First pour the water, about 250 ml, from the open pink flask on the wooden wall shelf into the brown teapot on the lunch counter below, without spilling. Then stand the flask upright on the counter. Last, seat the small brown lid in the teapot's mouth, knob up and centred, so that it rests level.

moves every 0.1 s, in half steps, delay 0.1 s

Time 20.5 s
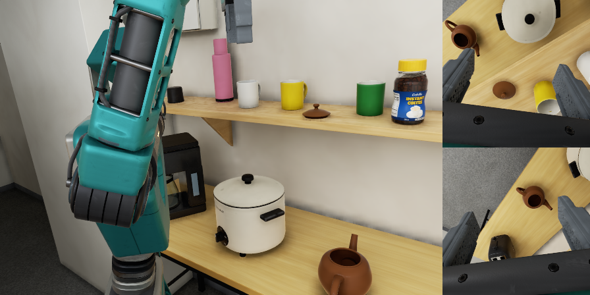C517 R509507425500600500489500599094e486480361 L510508508500600500488500599094e445488515

hold
L499504506501500497500
L498508516502498492500e489514519
L498514533503494486500
L496520548503492479500
L495526564506490474500
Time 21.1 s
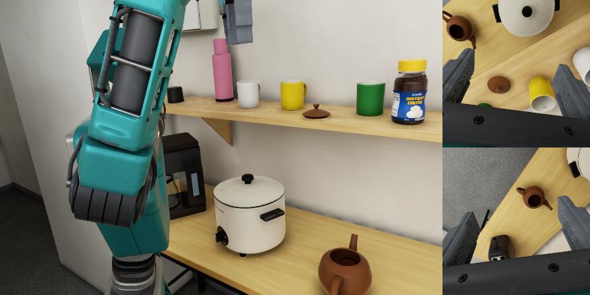C517 R509507425500600500489500599094e486480361 L509510513508600502485500599094e442491519

L492528578509486470500
L491528586511484471500
L489528592513482472500
L486526594513482472500
L485524595513482472500
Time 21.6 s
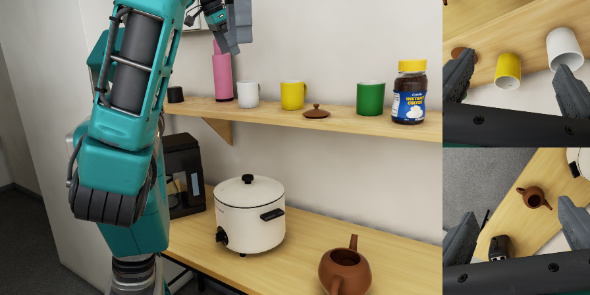C517 R509507425500600500489500599094e486480361 L507518536534593514471496596094e429506532

L483524596515480473500e469584536
L483524596515480473500e466580525
L480522596515482473500e456566510
L478522597515482473500e451554499
L476524596515480473500e444546489
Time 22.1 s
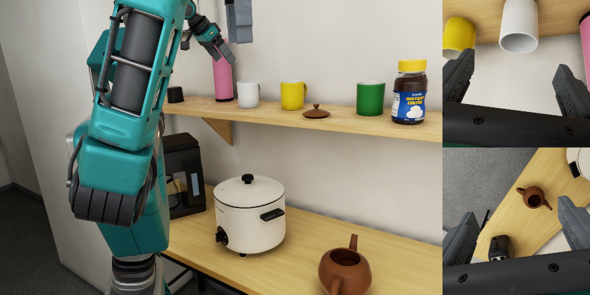C517 R509507425500600500489500599094e486480361 L502525562553578533454494588094e419528540

L474524597514480474500
L471524597514482474500
L470522598515482473500
L471522589514484474500
L473520578513486477500
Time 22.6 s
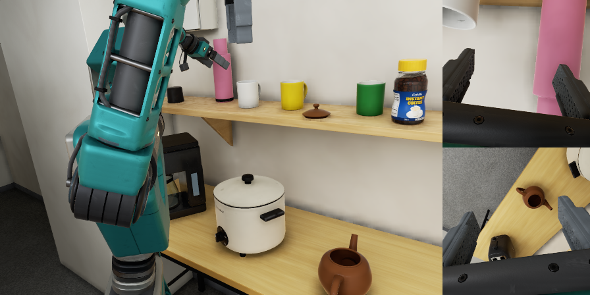C517 R509507425500600500489500599094e486480361 L496531589564556552438497579094e405539536

L478514561510488483500
L482510541507492488500
L490506524504494492500
hold
hold
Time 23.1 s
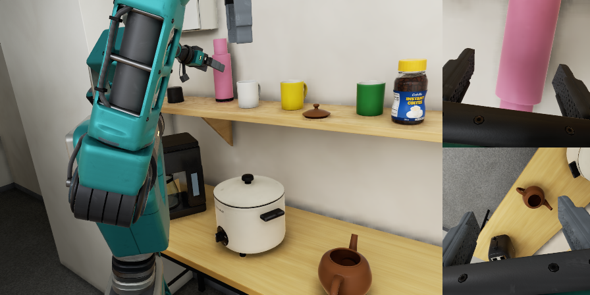C517 R509507425500600500489500599094e486480361 L491534601566544561432500573094e399543533

L500500500
L502502511
L504504524
L512506535
L519508543
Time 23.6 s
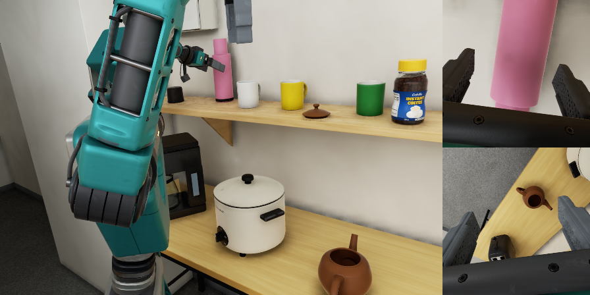C517 R509507425500600500489500599094e486480361 L492534603566544561432500573094e400543534

L531512542
L539512539
L534510533500500500500
L526506524
L518504517
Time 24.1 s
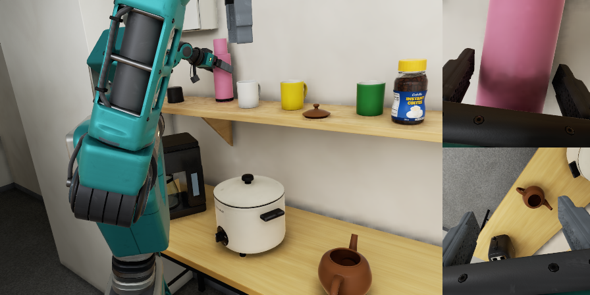C517 R509507425500600500489500599094e486480361 L501538615566544561432500574094e410543540

L515504512
L510502508
L502500503
hold
L499500498500500500460
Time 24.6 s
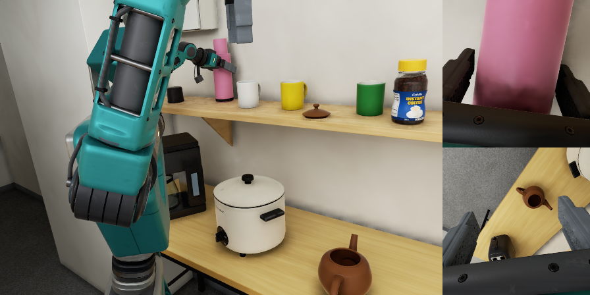C517 R509507425500600500489500599094e486480361 L503538617566544561432500574094e414544542

L500500500500500500460
L500500500500500500460
L500500500500500500460
L500500500500500500460
L498500501500500500490
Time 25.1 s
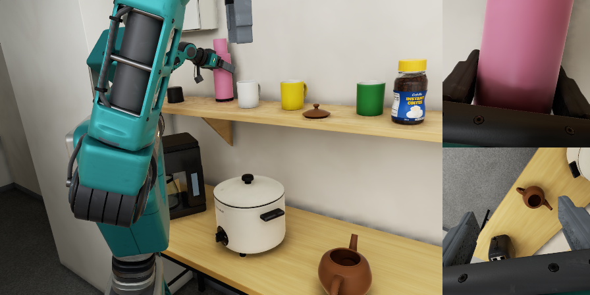C517 R509507425500600500489500599094e486480361 L503538617566544561432500574077e414544542

L498500501500500500490
L498500501500500500490
hold
hold
hold
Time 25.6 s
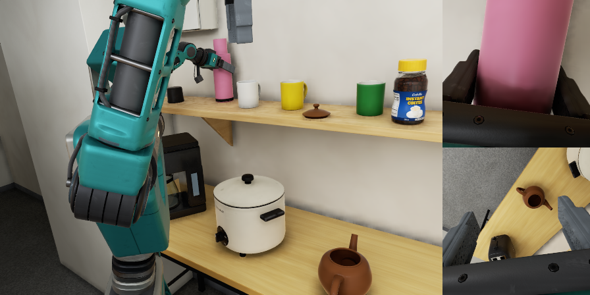C517 R509507425500600500489500599094e486480361 L503538617566544561432500574077e414544542

hold
L498488501
L498472501
L502450499
L499436491501502497500
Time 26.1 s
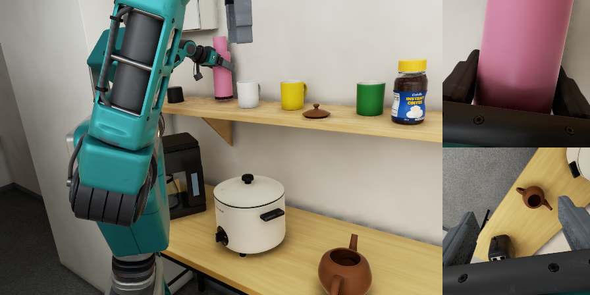C517 R509507425500600500489500599094e486480361 L503535618566545561432500574077e415544542

L489446466502512496500
L479464437505524497500
L478476411503528498500
L488488392500528500500
L496496384498530504500e459514479
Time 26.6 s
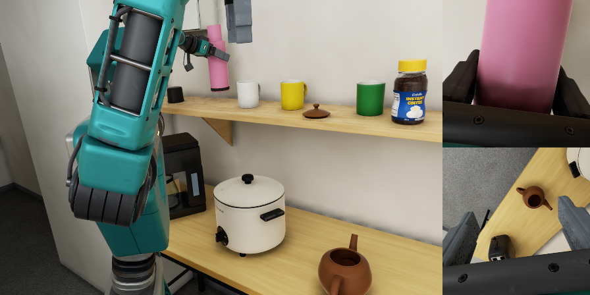C517 R509507425500600500489500599094e486480361 L500525602576543549446500584077e411544540

L499502385498530504500e466518482
L502504385498530501500e469520482
L506506385497528499500
L514508385498528501500
L518512384498530501500
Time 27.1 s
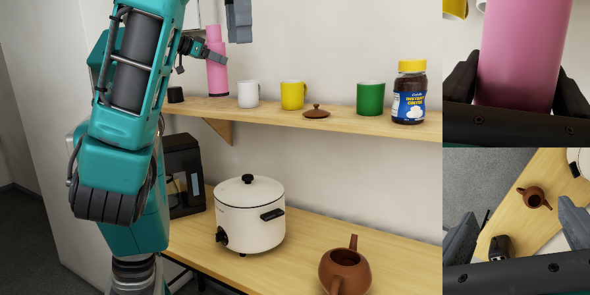C517 R509507425500600500489500599094e486480361 L500526571585545527470500595077e402548535

L522514386499530498500
L524518389499530498500
L530522391497530499500
L535528394498530501500
L541536400500530500500
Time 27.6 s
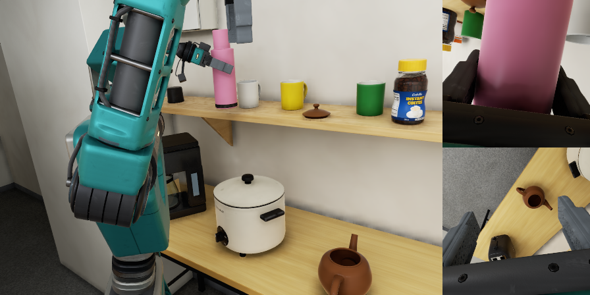C517 R509507425500600500489500599094e486480361 L508531541589545502497502600077e400551534

L543542406503530501500
L545548414504528502500
L549554419506528501500e535502520
L551562425508528502500
L551564429509528503500
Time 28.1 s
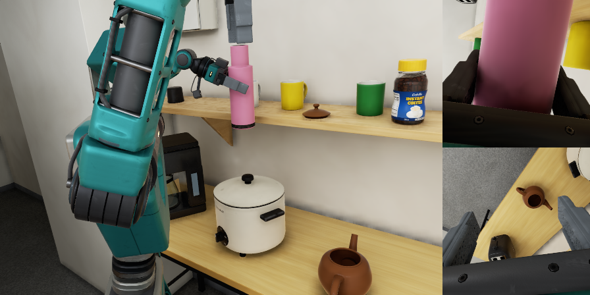C517 R509507425500600500489500599094e486480361 L520545517587546479524497597077e406552538

L551568432512528504500
L550572438516528502500
L547576441518528502500
L545578445519526504500
L545582448522526504500
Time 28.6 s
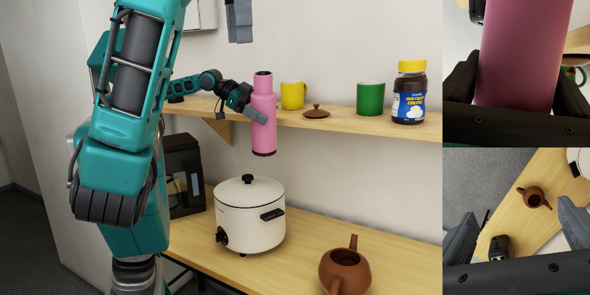C517 R509507425500600500489500599094e486480361 L534565499578552464549485586077e422549545

L544584451525526505500
L545586455526524506500
L542588459526524506500
L543590464527524508500e593520498
L544592468529522507500e594518489
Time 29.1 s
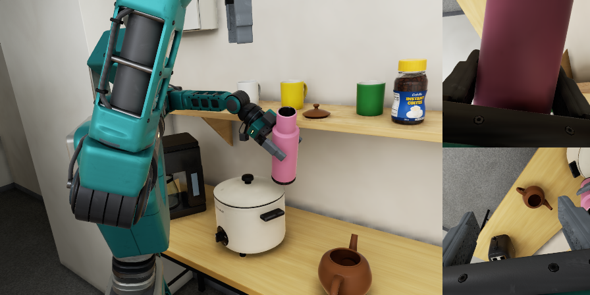C517 R509507425500600500489500599094e486480361 L547589487566564461569471566077e446552548

L544592473529520507500e588524484
L542594476527520508500e586524478
L543596481526518509500
L545594489526516509500
L543594493524516510500
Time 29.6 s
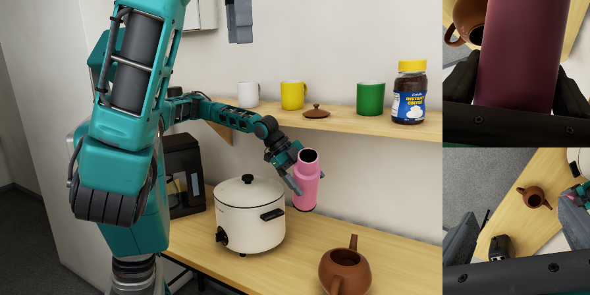C517 R509507425500600500489500599094e486480361 L559616480553578467582463544077e471559543

L542594498523516513500
L543586503521514513500
L542580505518512512500
L537566509514512510500
L528552510511510509500
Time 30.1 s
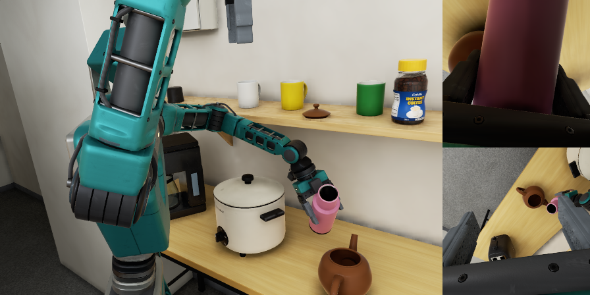C517 R509507425500600500489500599094e486480361 L570639480540588475590467527077e489568532

L523534509508506509500
L515522504506502506500
L507508503
L501500502
hold
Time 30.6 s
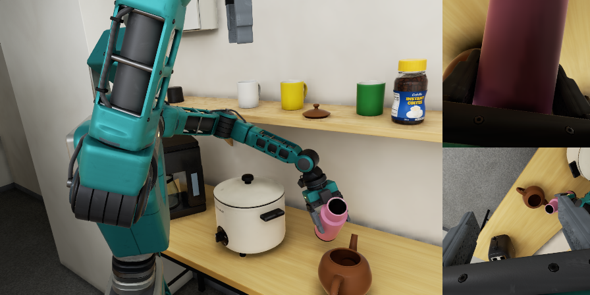C517 R509507425500600500489500599094e486480361 L575649481533592478594472520077e496572524

L499496503503502501500
hold
L500494500502500499500
hold
hold
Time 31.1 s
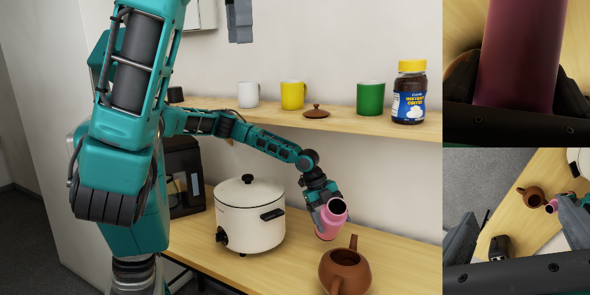C517 R509507425500600500489500599094e486480361 L576648481532592478594472519077e496572524

L501502504509498499500
L500508507517498500500e510492491
L500512507524498500500e520488484
L501514512531498499500e523492480
L501512512533498499500e522498475
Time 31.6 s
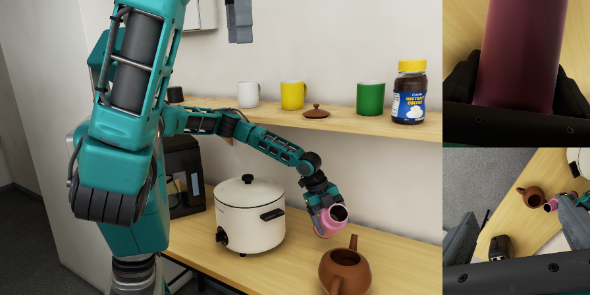C517 R509507425500600500489500599094e486480361 L576651483533594492594469517077e499571522

L500510510532496500500e524496472
L501506509529496500500
L501500509529498500500
L500498507524498500500
L499498506519498499500
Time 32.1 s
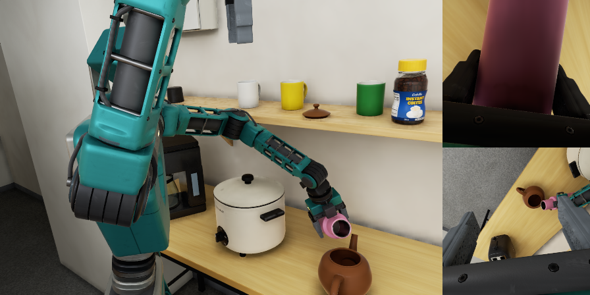C517 R509507425500600500489500599094e486480361 L576654485533593518593465510077e504570515

L498496504516500499500
L499492503514500500500
L500492500512500499500
L500494500510500500500
L498494501510500500500
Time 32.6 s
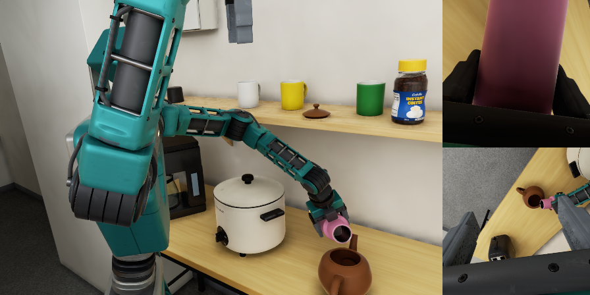C517 R509507425500600500489500599094e486480361 L576653486533590530593464506077e507570511

L498492501509500499500
L500492500509500499500
L500494500509500499500
L500492500509500499500
L498492501507500500500
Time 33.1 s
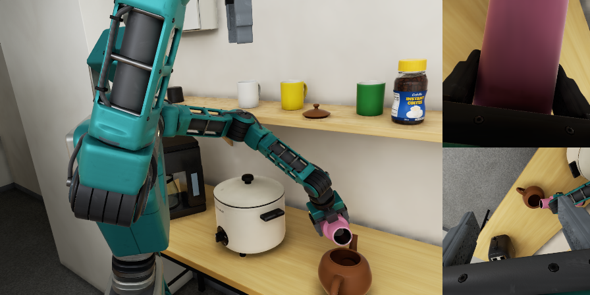C517 R509507425500600500489500599094e486480361 L576653486533587536593463504077e508570509

L498490501507500500500
L500492500507500500500
L499492498507500500500
L500492500509500499500
L500490500509500499500
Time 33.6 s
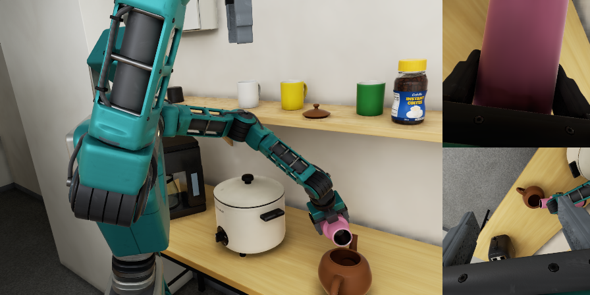C517 R509507425500600500489500599094e486480361 L576652487533585541593463502077e509570507

L498490501507500500500
L498492501507500500500
L499492498507500500500
L499492498507500500500
L500490500506500498500
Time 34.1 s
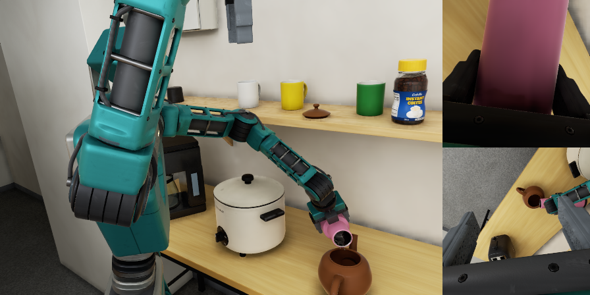C517 R509507425500600500489500599094e486480361 L576650487533582546593463499077e510570505

L500490500506500498500
L500490500507500500500
L500492500509500499500
L499492498507500500500
L499490498507500500500
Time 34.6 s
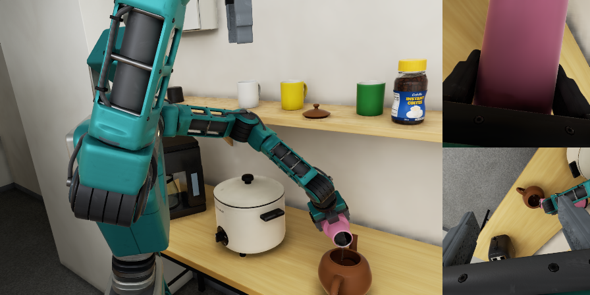C517 R509507425500600500489500599094e486480361 L576649487534579551593462498077e511569504

L499490498507500500500
L499490498507500500500
L500490500506500498500
L500490500506500498500
L499490498507500500500
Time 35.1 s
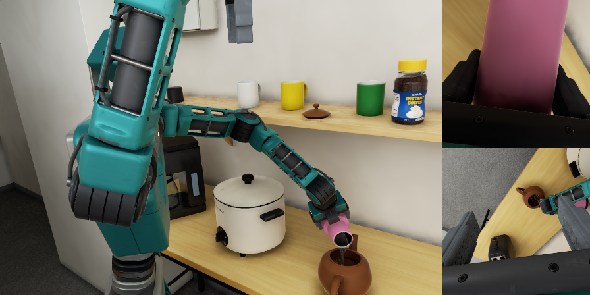C517 R509507425500600500489500599094e486480361 L576647487534576555593462496077e512569502

L501490497507500500500
L501490497507500500500
L499490498509500499500
L499490498509500499500
L498490497507500500500
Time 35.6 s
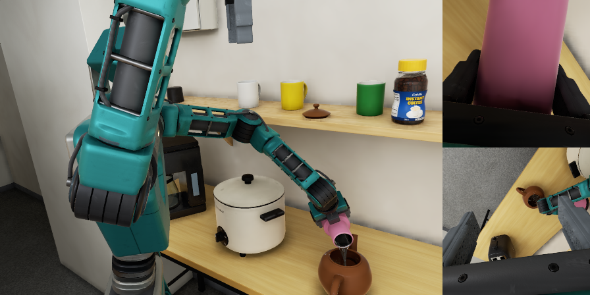C517 R509507425500600500489500599094e486480361 L576645486534573560592462493077e513569500

L498490497507500500500e508490487
L499490498509500499500e507492488
L501488497509500499500
L499488496510500500500
L499488496510500500500
